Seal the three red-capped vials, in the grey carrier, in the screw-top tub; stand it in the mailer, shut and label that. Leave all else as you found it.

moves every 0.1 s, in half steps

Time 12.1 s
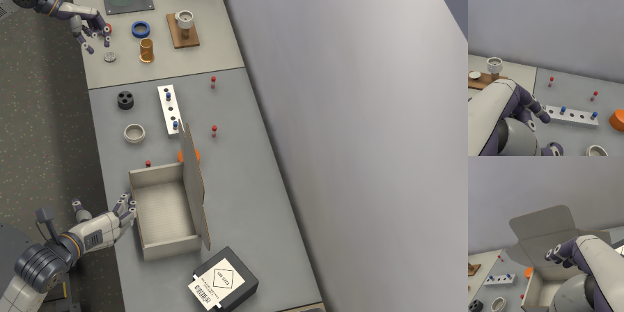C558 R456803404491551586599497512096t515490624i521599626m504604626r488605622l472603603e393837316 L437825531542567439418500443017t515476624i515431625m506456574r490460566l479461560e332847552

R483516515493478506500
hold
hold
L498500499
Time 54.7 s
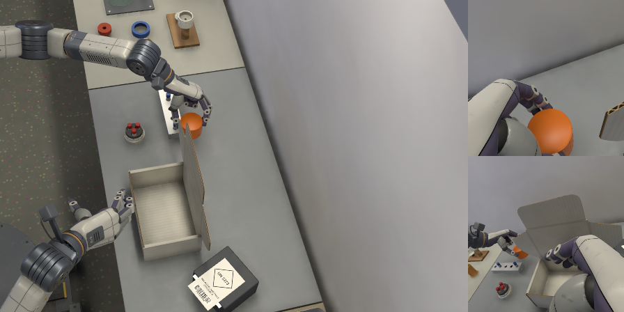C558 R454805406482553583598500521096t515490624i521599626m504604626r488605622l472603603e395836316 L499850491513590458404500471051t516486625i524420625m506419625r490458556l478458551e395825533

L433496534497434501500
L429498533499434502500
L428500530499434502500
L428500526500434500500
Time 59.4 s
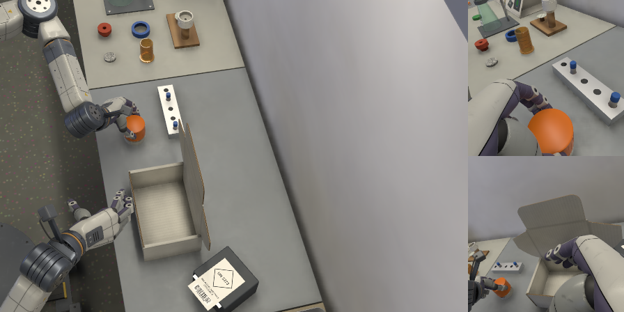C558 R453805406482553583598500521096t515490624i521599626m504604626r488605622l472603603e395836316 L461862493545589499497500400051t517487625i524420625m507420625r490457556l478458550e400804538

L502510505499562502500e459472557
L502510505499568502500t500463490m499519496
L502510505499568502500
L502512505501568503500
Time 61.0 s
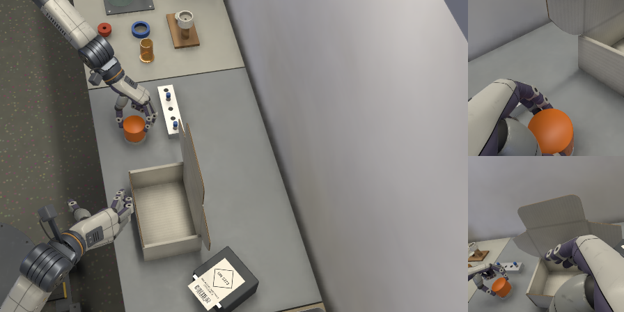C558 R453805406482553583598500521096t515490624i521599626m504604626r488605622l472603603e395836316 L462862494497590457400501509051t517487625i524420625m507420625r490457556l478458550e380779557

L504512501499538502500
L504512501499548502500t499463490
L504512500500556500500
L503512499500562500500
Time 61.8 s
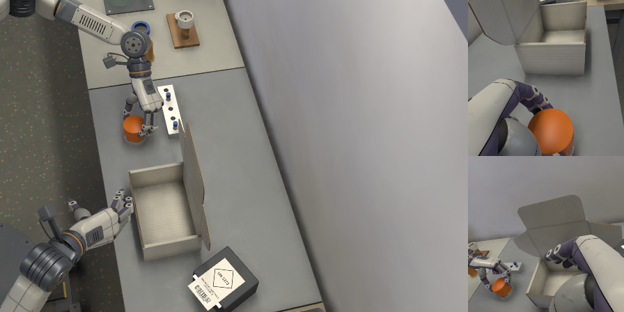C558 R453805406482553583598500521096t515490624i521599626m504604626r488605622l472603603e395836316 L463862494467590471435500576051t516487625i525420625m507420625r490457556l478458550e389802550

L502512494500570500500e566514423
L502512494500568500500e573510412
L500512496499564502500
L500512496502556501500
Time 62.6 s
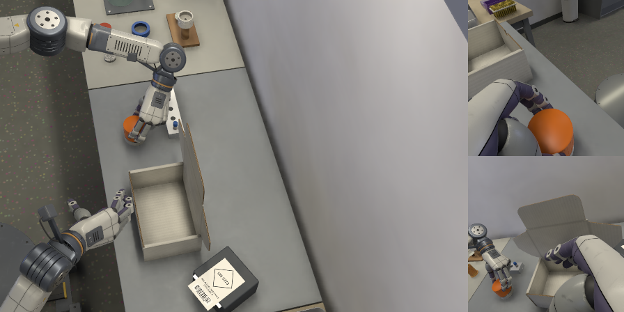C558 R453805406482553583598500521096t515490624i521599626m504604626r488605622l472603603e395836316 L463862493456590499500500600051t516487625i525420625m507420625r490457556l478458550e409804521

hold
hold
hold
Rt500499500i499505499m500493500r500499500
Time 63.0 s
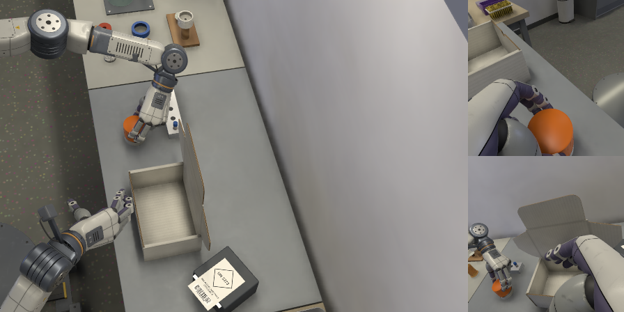C558 R453805406482553583598500521096t515490624i521599626m504604626r488605622l472603603e395836316 L463862493456590500501500600051t516487625i525420625m507420625r490457556l478458550e410804520

Ri497505498m500470494r500480500l501492504
Rt500498500i495505498m501448474r501449486l504464505
Rm502450459r502441460l507440486
Rm502470457r502458448l506446460
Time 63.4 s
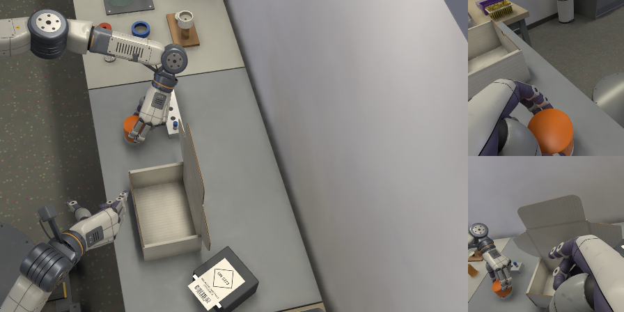C558 R453805406482553583598500521077t515488623i516605624m505554602r488555608l475566608e395836316 L463862493456590500501500600051t516487625i525420625m507420625r490457556l478458550e410804520

Ri499500500r502485460l503473453
Rl500495469
Rm500500496l500500491
R503504503t500509501i499495501r500500498l501500497 L500508500
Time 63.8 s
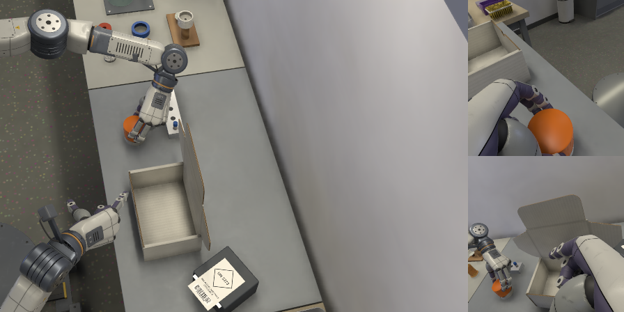C558 R453805406482553583598500521071t515489623i516605624m506544575r490540568l478538562e395836316 L463862493456590500501500600051t516487625i525420625m507420625r490457556l478458550e410804520

R500516517506500500500t500510501i499489501m500500499 L500492500
R498530533514502501500t500509501i499492501 L498474499500498500500
R494550555523506502500t500506500i500494500r500500499 L496458499500484500500
R489564573531508503500t500506501i500495501 L493450497501468498500
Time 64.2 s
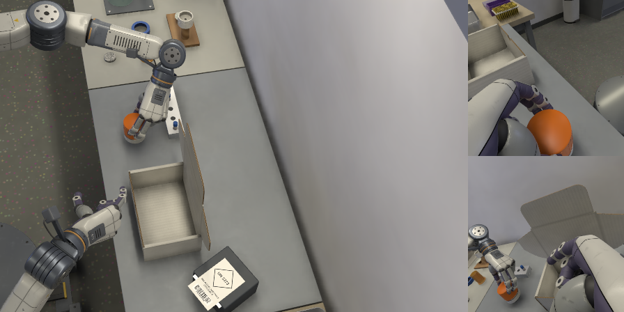C558 R453813415484542589598499519054t515500624i515595625m506544574r490540566l479539560e392844321 L463856493456590498494499600051t512486624i524420625m507419626r490457556l478458550e408802525

R486574585535508505500t501514501i501486501m500500498r500500497l500500498 L487452495500450500500e442470600
R488576587536508506500t500501500i500499500m500499500r499500500l500500499 L486454492498434499500e428468609
R488578587536508506500m500500501r500500501 L482458491498424499500t505464490m499521494e416470607
R488580587536508506500i500506499m500500501r500500501e418572597 L480458490498420499500e409466596
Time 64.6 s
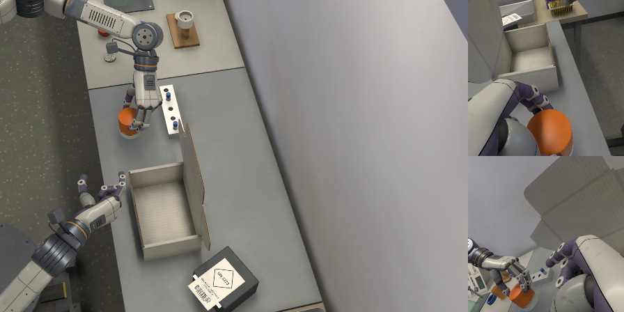C558 R451827433487517598599499513049t515504624i515591626m506543574r490540566l479539559e378862337 L460847490462590478450499586051t512486624i524420625m507419626r490457556l478458550e394796546

R488578587537508504500t500497500 L479456488498420499500e413456582
R488580586537510504500 L477462487498420499500e419452565
R490572580535508505500t500499500 L482466486500422500500e427442549
R490566576530506505500 L482470486500426500500t505463490e444422530
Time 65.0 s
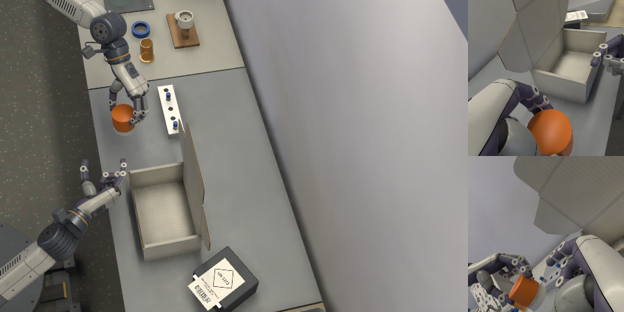C558 R448841451492491599600499508051t515501625i515592625m506543574r490540566l479539559e364871354 L456840487480590462411500546051t513486624i524420625m507419626r490457556l478458550e378786560

R494552555522506504500 L482476486498436499500e464416510
R497536535514506501500 L485480488497444501500
R498522523510504502500 L485486488499450502500e484444496
R498516516506502500500e492504521 L485488488499452502500e489482502
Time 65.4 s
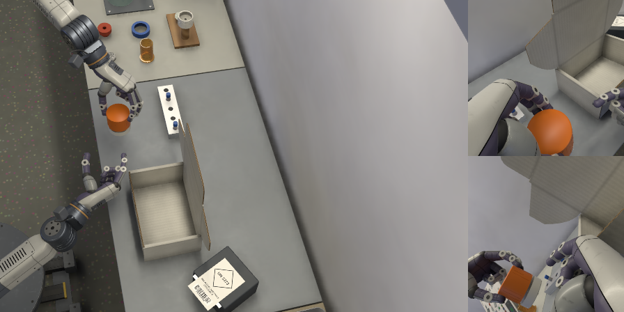C558 R448848458496480598600500504051t515501624i515592625m506543574r490540566l479539559e362873360 L453836484496590457400500509051t514486624i524420625m507419626r490457556l478458550e372770561

L485488490500448500500t505463490i497518497m499520494e492520510
R501502503500500500500 L487488490500444500500e500544511
L488488487500436500500e520538497
L485488483500426500500e542516480
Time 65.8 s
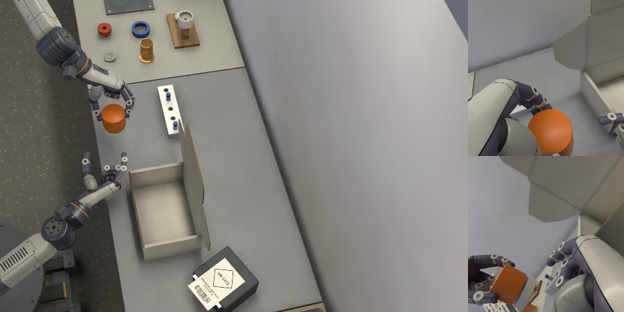C558 R448849459496479598600500504051t515501624i515592625m506543574r490540566l479539559e362873361 L451834482514590459405499467051t516487624i523420625m506420625r490457556l478458550e372776562

L482488480501420498500e565494461
L480490479501418498500e580482443
L482494480500424500500e585482430
L486496482500432500500e579488428
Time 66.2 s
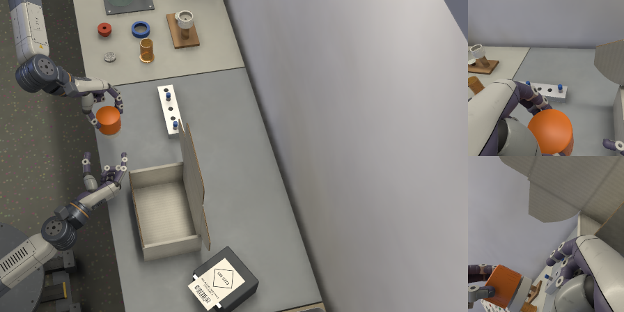C558 R448849459496479598600500504051t515501624i515592625m506543574r490540566l479539559e362873361 L448832479533590470432500427051t516487624i523420625m506420625r490457556l478458550e386774551

L488498487501446503500e563494437
L489500489501460503500e546494447
L494500493501476503500e527498470
hold
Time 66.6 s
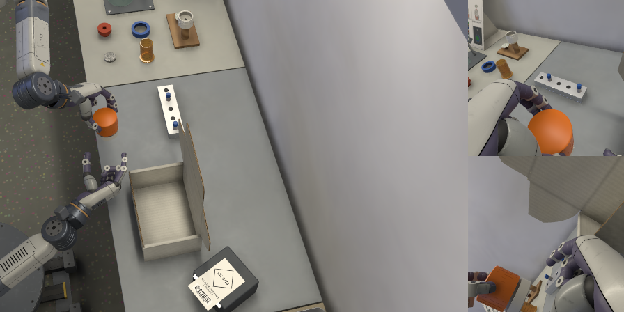C558 R448849459496479598600500504051t515501624i515592625m506543574r490540566l479539559e362873361 L446832477540590481457500410051t516487624i523420625m506420625r490457556l478458550e396774541

hold
L499500502500500500500
L500500500
hold
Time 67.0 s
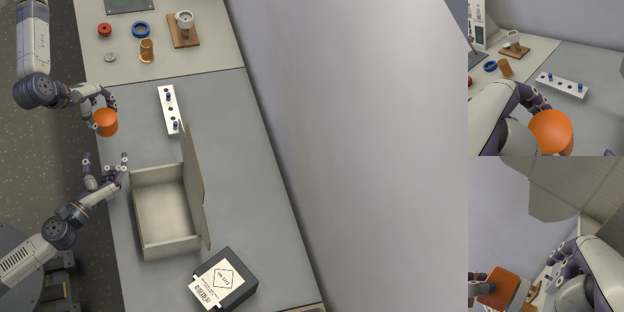C558 R448849459496480598600500504051t515501624i515592625m506543574r490540566l479539559e362873361 L446832477540590482458500409051t516487624i523420625m506420625r490457556l478458550e397774541

Lt502463489i499518497
hold
hold
hold
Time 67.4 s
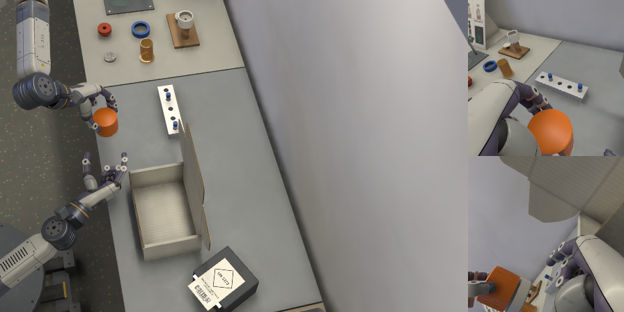C558 R448849459496480598600500504051t515501624i515592625m506543574r490540566l479539559e362873361 L446832477540590482458500409051t516486624i524420625m506420625r490457556l478458550e397774541

hold
hold
R499498514t500501500i500499500
R497494529
R497490542
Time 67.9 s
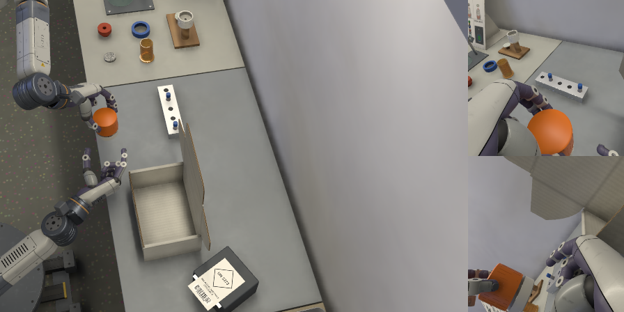C558 R448848463496480598600500504050t515502624i515591625m506543574r490540566l479539559e363873362 L446832477540590482458500409051t516486624i524420625m506420625r490457556l478458550e397774541

R497490546
R498490549 Lt501463490
R499490547
R499492542e500504543
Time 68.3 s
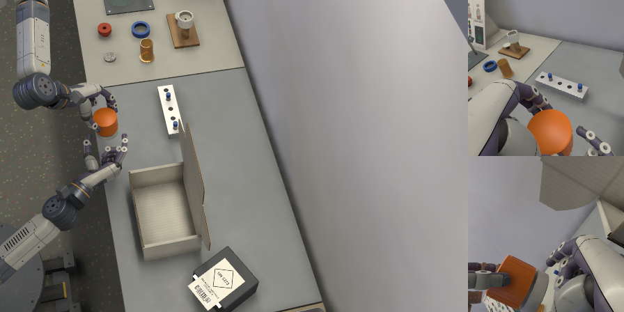C558 R447846473496479598600500504050t515502624i515591625m506543574r490540566l479539559e365875371 L446832477540590482458500409051t514486624i524420625m506420625r490457556l478458550e397774541

R498494533t500505500i500494500e507502526
R499496519e506500513 L500500500
Rt500505500i500494500e502500507
Rt500504500i500494500
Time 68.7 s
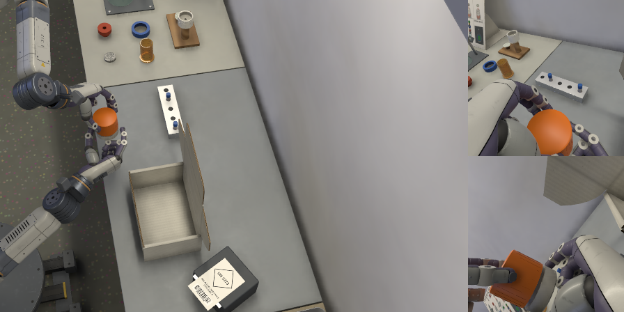C558 R447845476496479598600500504042t515507624i515585625m506543574r490540566l479539559e366875374 L446832477540590482458500409051t514486624i524420625m506420625r490457556l478458550e397774541

Rt500504500i500494500
Rt500504500i500494500
Rt500504500i500495500
Rt500501500i500499500
Rt501513499i501486499m500500498r500500499l500501499 Lt504463490
Rt502527496i503473495m500500497r500500497l501501498
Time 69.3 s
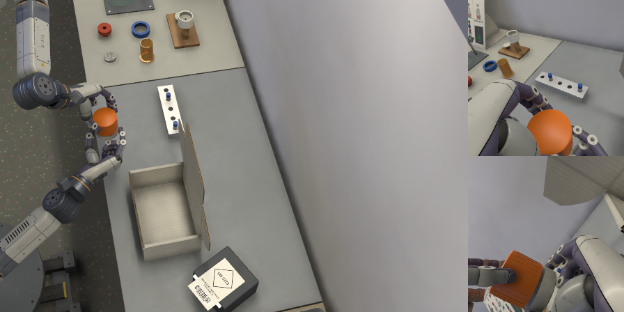C558 R447845476496480598600500504036t515511624i515579625m506543573r490540565l479539559e366875374 L446832477540590482458500409051t514486624i524420625m506420625r490457556l478458550e397774541

Rt503536492i504465490m500500497l501500497
Rm500500497r500500497l501500497
Rt502538491i504464489m500500497r500500497
Rm500500497r500500497l500500498
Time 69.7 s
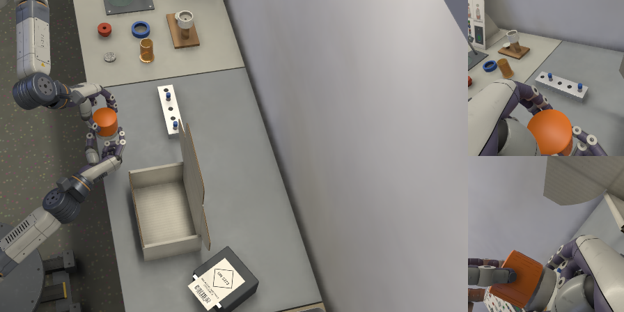C558 R447845476496479598600500504034t515512624i515578625m506544569r490540561l479539555e366875374 L446832477540590482458500409051t514486624i524420625m506420625r490457556l478458550e397774541

Rm500500497r500500497l500500498 L500500500500502500500
Rm500500497l500501498 L500500500500510500500
Rm500500497r500501497l500501498 L501498503500522500500
L500498504500536500500
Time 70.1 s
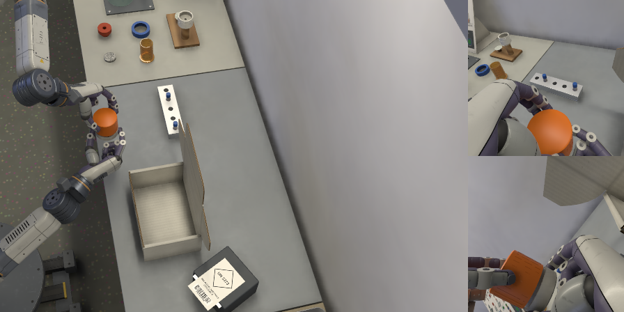C558 R447845476496479598600500504034t515512625i514578625m506544566r490540558l479540553e366875374 L446832477537590477448500414051t515487624i523420625m506420625r490457556l478458550e395774543

Rm500500497l500501498 L502498505501548498500e450500551
Rm500501498r500501499 L504500506498562499500
L505500504500576500500
L505498504500580500500e418508563
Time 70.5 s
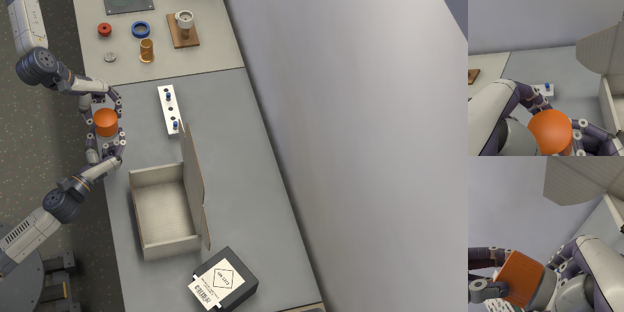C558 R447845476496480598600500504034t515512625i514578625m506544563r490541557l478541551e366875374 L447832478523590463415500447051t515487624i523420625m506420625r490457556l478458550e382776555

Rm500501499r499501499l500501500 L505498504498580499500
L507500503498580499500
L506500500498578499500e463488518
L508498501498570499500
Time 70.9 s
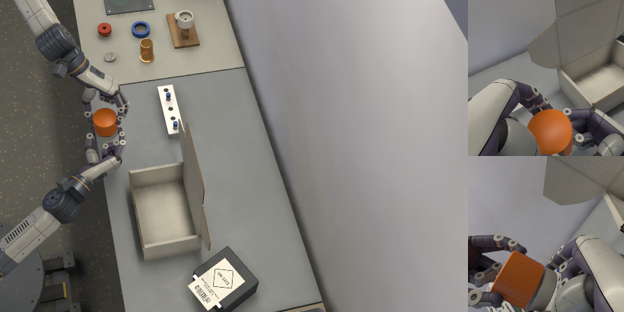C558 R447845476496480598600500504035t515512625i514578625m506545563r490542556l478542551e365875374 L447832478499590456400499499051t515487624i524420625m506420625r490457556l478458550e371775562

R500498500 L508498501499562497500
L509498499501560498500e511526500
L507498498501564498500e522562498
L505500498498568499500e531582493
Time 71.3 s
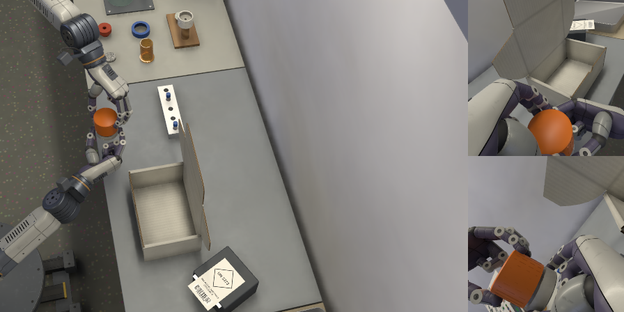C558 R447845476496479598600500504035t515512625i514578625m506545563r490542556l478542551e365875375 L447832478482590461409500542051t516487624i523420625m506420625r490457556l478458550e372780562

L505500498498574499500
L506500496500580500500
L505498491500582500500
L505498491500584500500
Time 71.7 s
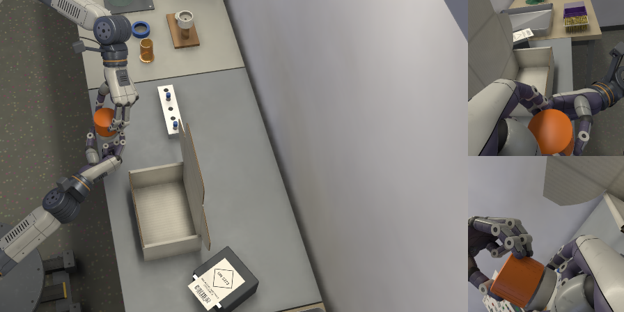C558 R447845476496479598600500504035t516512625i514578625m506545563r490542556l478542551e365875375 L448832478464590476445500583051t516487624i524420625m506420625r490457556l478458550e383791556

Rt501537490i506464489r500501499 L503500493500584500500e581512429
L501500492500582500500e576502425
L501500492500582500500e576500416
L501500492502582501500e569494411
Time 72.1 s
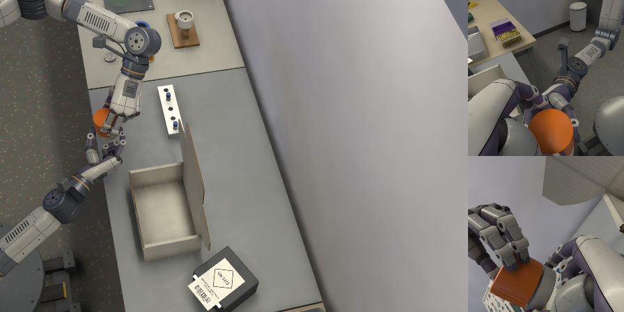C558 R447845476496480598600501504034t516513624i517579625m506545563r490543556l478542551e365875375 L448832477457590498499501600051t517487624i524420625m506420625r490457556l478458550e398793541

L500498494502576501500e562486412
L498498493502564501500t499463490m500519494
L498500495502550501500
L499500497502536501500
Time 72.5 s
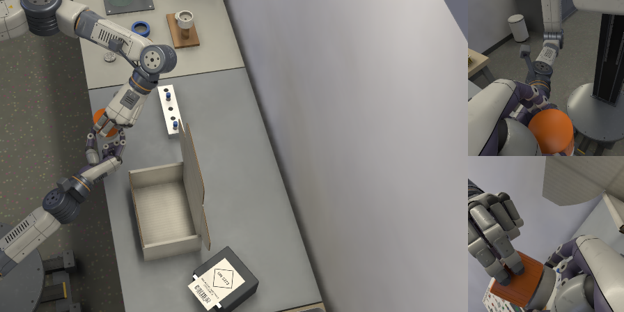C558 R447845476496479598600501504034t516513624i517579625m506545563r490543556l478542551e365875375 L448832477460590516539501592051t517487624i524420625m506420625r490457556l478458550e408791527

L500500500502522501500
hold
hold
Rt500530493i501468491
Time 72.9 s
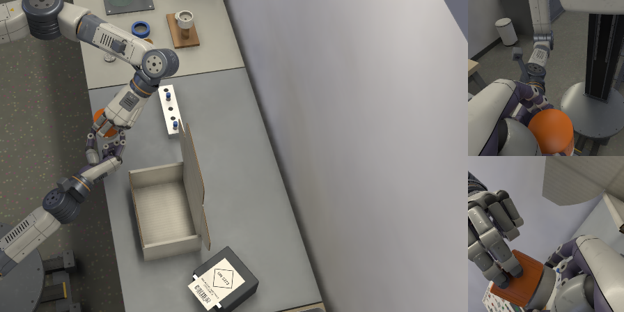C558 R447845476496479598600501504034t516513624i517579625m506545563r490543556l478542551e365875375 L448832477461590519544501590051t517487624i524420625m506420625r490457556l478458550e409791524

Rt500513498i500486498
Rt500499500i501501500
Rt500498500i502503500
Rt500495500i502504501
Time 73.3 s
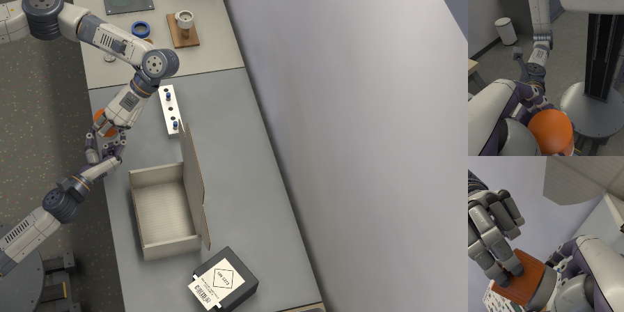C558 R447845476496480598600500504038t516511624i517583625m506545563r490543556l478542551e365875375 L448832477461590519544501590051t515487624i524420625m506420625r490457556l478458550e409791524

Rt499489499i500509500m500499504r500499504l501498502
Rt499492500i499510500m500498507l500499503
Rt499496500i498504500m500498507r500498507l501498505
Rt500501501i499499500m500499507l500499504
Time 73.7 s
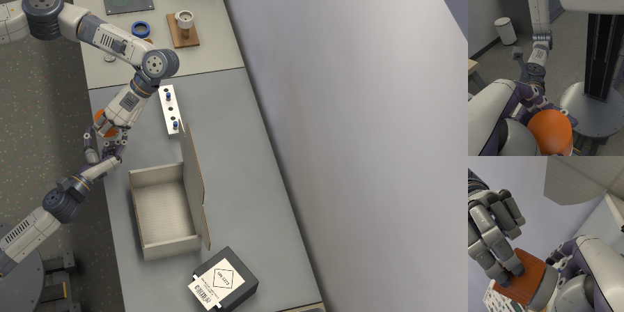C558 R447845476496480598600500504050t515502624i516592626m506543569r490542560l478540554e366875374 L448832477461590519545500590051t514486624i524420625m506420625r490457556l478458550e409791524

Rt500502500i499497500m500500505r500500503
Rr500500502l500500502
Rr500500502
Rl501500502
Rm500500501r500500502 L500500500500490500500
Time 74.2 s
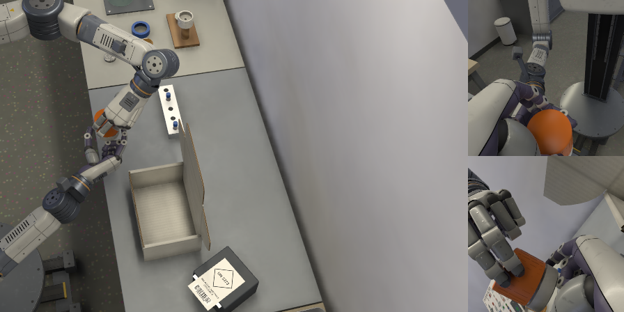C558 R447845476496480598600500504047t515505624i515589626m506543574r490541565l478540558e366875374 L448832477461590519545500589051t514486624i524420625m506420625r490457556l478458550e409791524

Rr500499501 L499500502500478500500
L500498504500462500500e480500541
L500498504500450500500
L500500506500434500500t504463490e454498574
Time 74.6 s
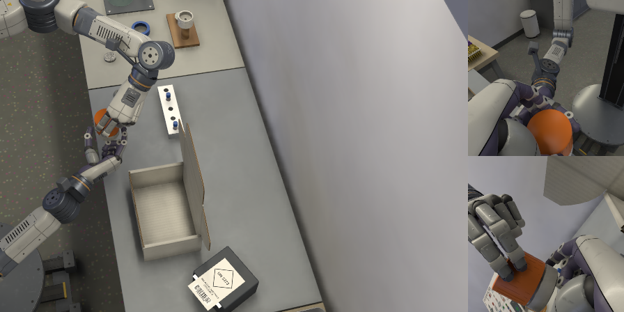C558 R447845476496480598600500504047t515505624i515589626m506543574r490540566l479540559e366875374 L448832477458590512527500596051t513486624i524420625m506420625r490457556l478458550e405791531

L499500508500420500500
L498498510500414500500
L497498507500410500500e418492590
L497500507498410499500e413484582
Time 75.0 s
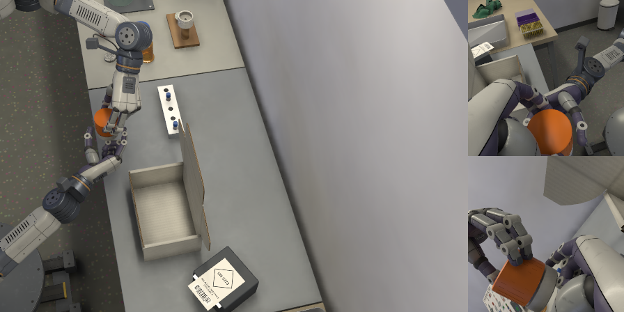C558 R447845476496480598600500504047t515505624i515589626m506543574r490540566l479540559e366875374 L448832477457590488471499596051t514486624i524420625m506420625r490457556l478458550e391791549

L495500507499410497500
L493498506501410498500
L494498504500412500500e430446542
L495498502500420500500
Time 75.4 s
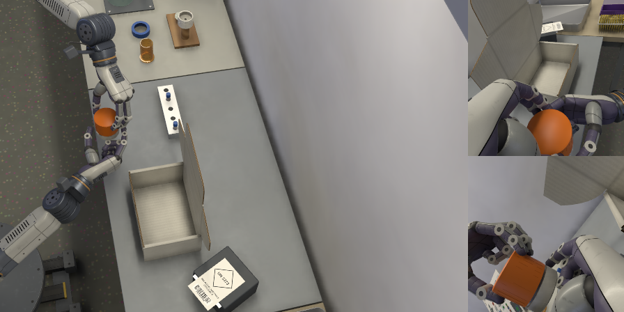C558 R447845476496480598600500504047t515505624i515589626m506543574r490540566l479540559e366875374 L447832478476590464415499553051t514486624i524420625m506420625r490457556l478458550e375784561

L496498500498430499500
L494498500498438499500t505463490i498518497
L494500500500438500500e489500506
L496500500500436500500e503536503
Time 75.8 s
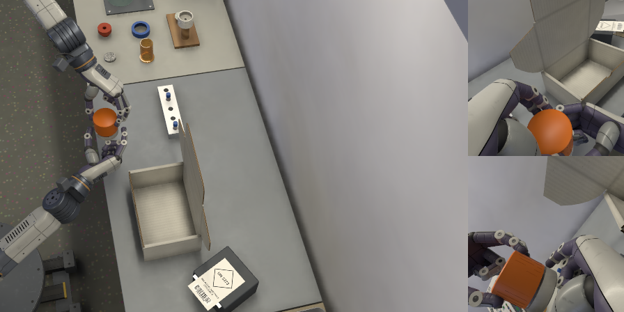C558 R447845476496479598600500504047t515505624i515589626m506543574r490540566l479540559e365875375 L447832478496590457400500510051t515486624i524420625m506420625r490457556l478458550e370777563

L497500501500430500500
L498498499500420500500
L497496497500412500500
L496498494500410500500
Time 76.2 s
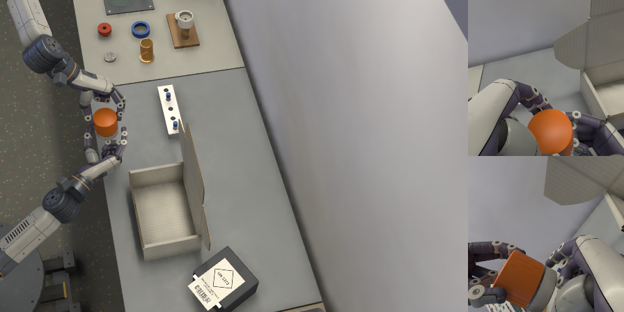C558 R447845476496480598600500504047t515505624i515589626m506543574r490540566l479540559e366875374 L447832478516590459407500464051t516487624i524420625m506420625r490457556l478458550e377782560

L496498494500414500500
L496500494500426500500e581490430
Rt500506500i500496500 L497500497502438501500e567476432
L499500497502452501500
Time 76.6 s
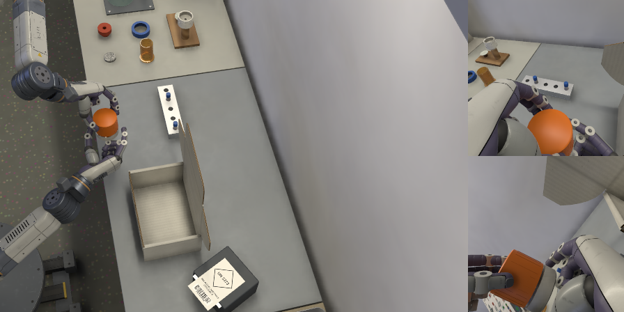C558 R447845476496479598600500504045t515505624i515588626m506543574r490540566l479540559e365876375 L446832477537589475445500417051t516487624i524420625m506420625r490457556l478458550e392780547

Ri500496500 L499500497502468501500
Rt500505500i500496500 L498502499501484503500
Rt500504500i500495500
Rt500504500
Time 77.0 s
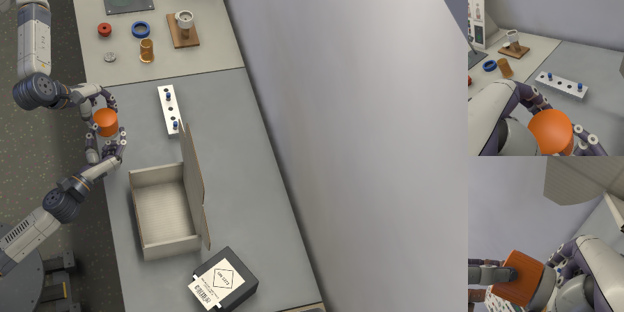C558 R447845476496480598600500504037t515511624i515583626m506543574r490540566l479540559e365875375 L446832477540590482458500409051t516487624i524420625m506420625r490457556l478458550e397779542

Rt499500500i500499500
Rt500514499i501486499m500500498r500500499l500500499
Rt502528495i503472495m500500497r500500497l500500497
Rt503536491i504465491m500500497 L500500500
Rm500500497r500500497
